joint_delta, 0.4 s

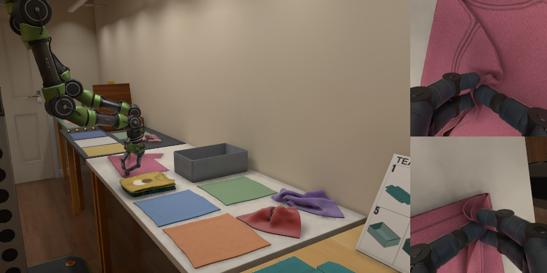R joints -10 4 73 -10 -65 -157, 427 -162 32, -45 1 -89, -88 19 44, 0, tips 0 -4 141, 12 6 144, -12 6 144. L joints -11 25 46 -10 -60 -157, 541 137 51, -45 1 -89, 88 16 -44, 0, tips 0 4 140, 12 -7 144, -12 -6 144. Torso joints 808. Base. Camera -57 -1751 538, 50 84 -21, 86 -51 -3

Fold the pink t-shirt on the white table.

R503528451505488494500t500521487i500481490m500481490 L503625225493620520500t500481488i500519491m500517490 B500500500
